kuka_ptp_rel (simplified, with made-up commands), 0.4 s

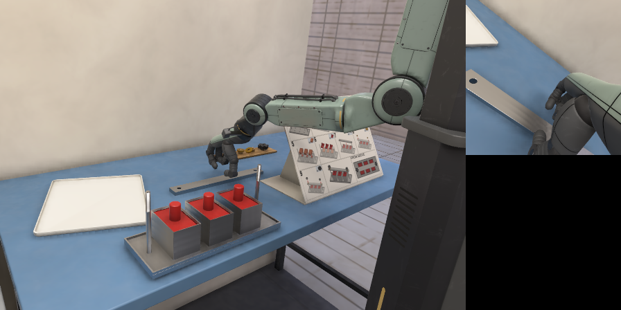R joints -45 -3 86 -17 -47 28, 439 316 31, 3 1 -100, 91 41 3, 28, tips 22 24 129, 22 89 130, 8 52 90, -13 48 80. Torso joints 830. Base. Camera -546 529 448, 91 -23 -33, -22 -97 6

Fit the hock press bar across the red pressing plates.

PTP_REL {A1 0.19, A2 1.12, A3 -6.28, A4 -1.04, A5 5.23, A6 1.87}
GRIP(28.0)
